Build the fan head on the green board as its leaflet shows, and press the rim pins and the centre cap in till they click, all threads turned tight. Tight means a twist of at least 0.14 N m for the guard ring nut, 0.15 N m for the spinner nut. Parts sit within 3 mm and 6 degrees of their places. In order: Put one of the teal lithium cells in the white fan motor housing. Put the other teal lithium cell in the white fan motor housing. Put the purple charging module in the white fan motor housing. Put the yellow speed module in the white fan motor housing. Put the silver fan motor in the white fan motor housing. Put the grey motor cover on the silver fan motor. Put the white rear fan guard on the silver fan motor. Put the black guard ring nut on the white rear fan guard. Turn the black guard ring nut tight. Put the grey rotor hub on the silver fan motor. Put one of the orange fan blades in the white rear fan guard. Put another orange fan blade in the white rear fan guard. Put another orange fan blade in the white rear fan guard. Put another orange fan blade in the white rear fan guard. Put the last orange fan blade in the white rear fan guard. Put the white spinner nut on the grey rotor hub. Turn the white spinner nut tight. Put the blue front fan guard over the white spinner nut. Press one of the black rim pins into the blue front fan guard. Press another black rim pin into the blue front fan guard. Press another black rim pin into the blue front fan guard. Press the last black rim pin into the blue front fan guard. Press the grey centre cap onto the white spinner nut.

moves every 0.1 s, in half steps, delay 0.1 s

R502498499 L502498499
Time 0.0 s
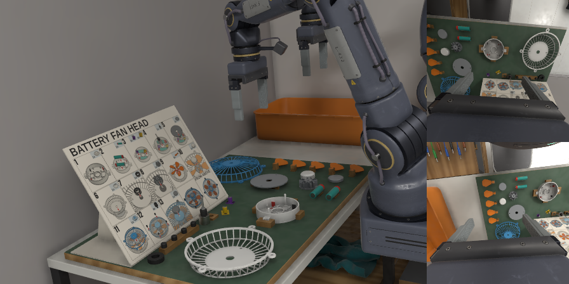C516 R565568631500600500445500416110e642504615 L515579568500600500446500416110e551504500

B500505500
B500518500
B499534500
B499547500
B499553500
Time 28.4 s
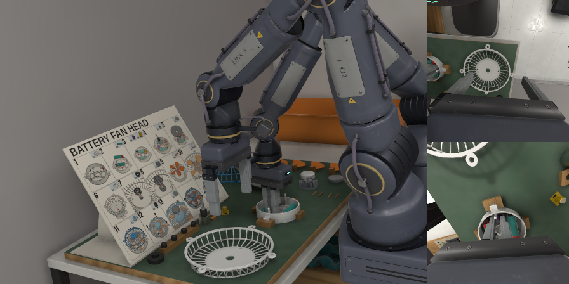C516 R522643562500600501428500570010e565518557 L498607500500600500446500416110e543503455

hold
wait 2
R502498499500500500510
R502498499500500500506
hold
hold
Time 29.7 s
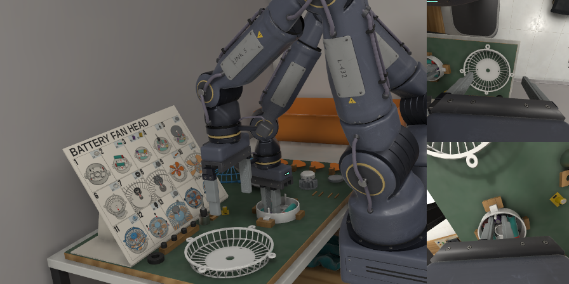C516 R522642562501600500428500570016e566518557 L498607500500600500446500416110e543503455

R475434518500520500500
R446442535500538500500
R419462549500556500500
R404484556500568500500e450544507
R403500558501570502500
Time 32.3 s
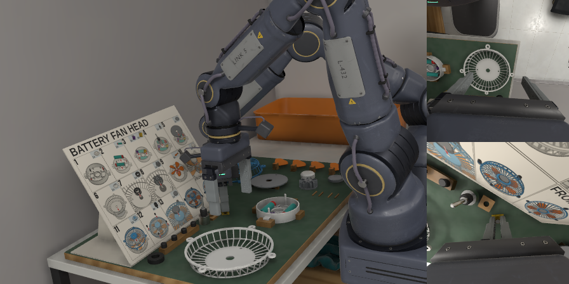C516 R492644579500600500493500600010e550535559 L498607500500600500446500416110e544503454

hold
hold
R506472499502496499500
R519450498504488500500
R555446495509464500500
R589456493513440499500
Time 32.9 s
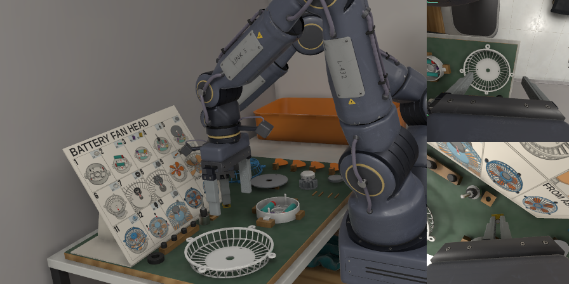C516 R497636578500600503481497598009e555528557 L498607500500600500446500416110e544503454

R610468490517424494500
R615478488518418492500
R613484489519422489500
R603490489517430488500
R572512494511452491500
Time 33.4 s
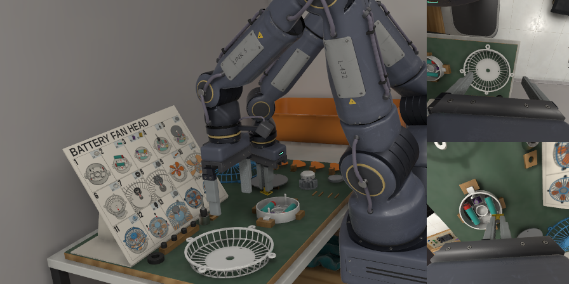C516 R525630575499598519423487562009e574512552 L498607500500600500446500416110e543503454

R539534498506474493500
R515544500503490497500
R504538500
R504522498
hold
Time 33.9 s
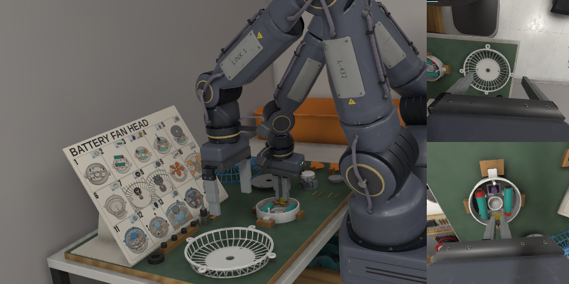C516 R530639575499598521415488552009e570515550 L498607500500600500446500416110e543503454

hold
hold
R501504502
R500510500
R500512500
R502508499
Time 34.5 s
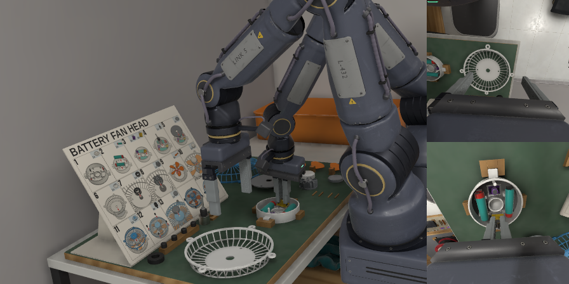C516 R530641575499598521415488552009e568516550 L498607500500600500446500416110e543503454

hold
R504500498
R505498496
R504498494498500501500
R503500497493500499500
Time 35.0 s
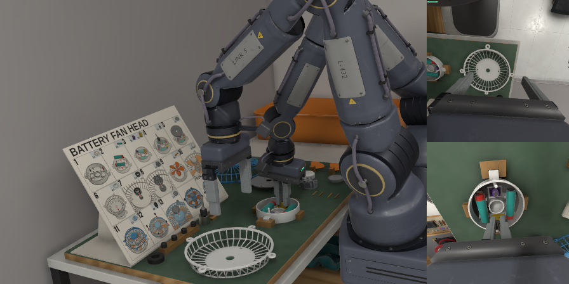C516 R530642574499598521415488552009e568516550 L498607500500600500446500416110e543503454

R502502499486500498500
R502502499480502500500
R503502501478502501500
R503502501480500500500
R503502501482500499500
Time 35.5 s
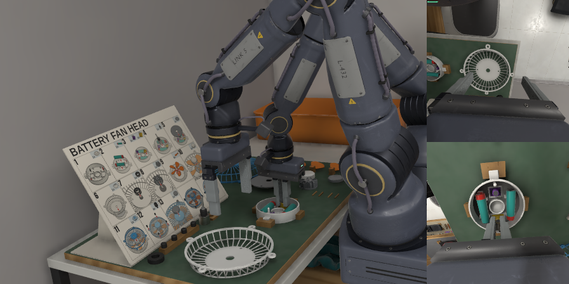C516 R530642574500600507416496554009e569516564 L498607500500600500446500416110e544503454

R503502501487500499500
R503502501e499504527
R503502503e498502510
R502502504e496504502
Re496504502
